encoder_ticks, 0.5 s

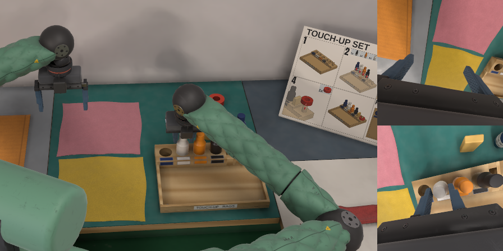R joints 54 60 -47 115 -117 93 -135, 762 -374 912, 34 0 -94, -1 -100 0, 35. L joints 87 22 -75 92 -93 104 -110, 800 -39 1017, 0 0 -100, 0 -100 0, 110. Torso joints 581. Base. Camera -585 -182 2127, 75 -11 -65, -11 -99 5
2663,2727,1515,3355,721,3103,511,35,3042,2293,1190,3095,996,3226,794,110,581,0,0,2048

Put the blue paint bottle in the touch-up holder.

2705,2720,1544,3347,757,3157,498,35,3041,2293,1190,3095,995,3225,794,110,583,0,0,2048
